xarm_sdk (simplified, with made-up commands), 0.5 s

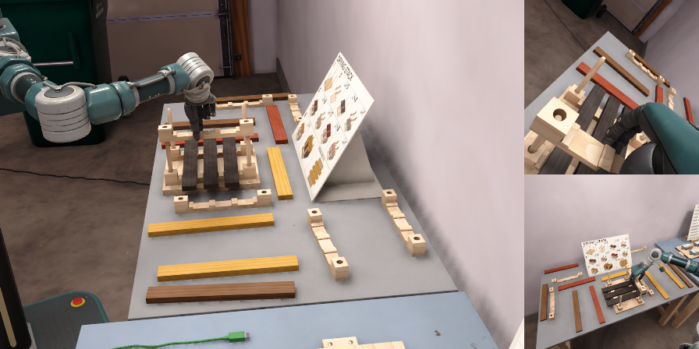R 467 -326 162, 1 1 -100, 39 92 1, 22, tips 15 28 124, 24 65 125, 7 65 125, -10 43 56, -22 42 51. Base. Camera -36 -1748 796, 39 80 -46, 89 -45 -5
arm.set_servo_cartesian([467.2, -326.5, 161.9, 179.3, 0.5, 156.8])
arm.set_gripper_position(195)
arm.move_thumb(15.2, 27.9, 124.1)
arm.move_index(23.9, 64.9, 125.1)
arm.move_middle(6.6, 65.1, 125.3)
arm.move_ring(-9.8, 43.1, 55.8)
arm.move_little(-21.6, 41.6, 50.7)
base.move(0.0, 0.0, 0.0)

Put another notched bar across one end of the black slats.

arm.set_servo_cartesian([466.3, -326.3, 97.4, 179.3, 0.5, 156.8])
arm.set_gripper_position(60)
arm.move_thumb(18.8, 55.1, 114.1)
arm.move_index(21.8, 50.9, 120.3)
arm.move_middle(5.7, 49.8, 118.7)
arm.move_ring(-10.0, 42.5, 56.0)
arm.move_little(-20.9, 40.8, 51.4)
base.move(0.1, 0.0, 0.0)
